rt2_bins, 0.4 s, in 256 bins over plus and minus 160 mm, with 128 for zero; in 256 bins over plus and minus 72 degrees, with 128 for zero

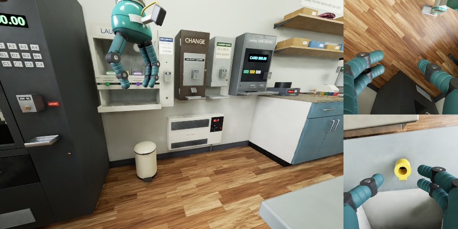R 393 -524 90, 1 -1 -100, -84 54 -1, 49, tips 0 -34 146, 12 32 146, -12 32 147. L 311 336 186, 1 -1 -100, -98 -20 -1, 50, tips 0 34 146, 12 -33 147, -12 -32 146. Base. Camera 172 68 187, 66 70 -28, 73 -68 0

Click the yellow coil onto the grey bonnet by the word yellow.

0 131 133 112 128 128 126 155 128 128 128 128 128 128 128 128 128 128 128 128 128 128 128 154 128 128 128 128 128 128 128 128 128 128 128 128
